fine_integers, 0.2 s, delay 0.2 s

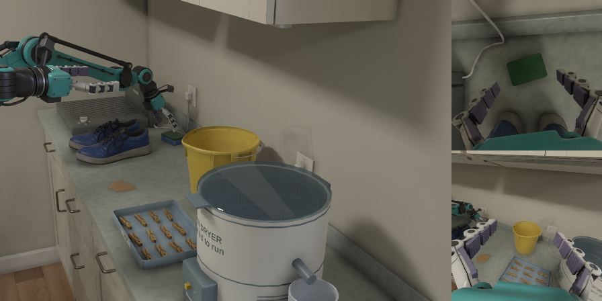R 428 -336 472, 93 36 -12, 35 -93 -11, 116. L 853 370 73, 44 9 -89, 19 -98 0, 116. Camera 134 -1599 787, 42 83 -36, 90 -44 3
42828,-33610,47233,-21200,-2793,-18493,11599,85311,37027,7316,-30004,-2854,-7092,11599

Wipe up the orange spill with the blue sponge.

42878,-33586,47230,-21186,-2795,-18505,11600,87597,37562,2767,-29959,-2979,-7109,11600
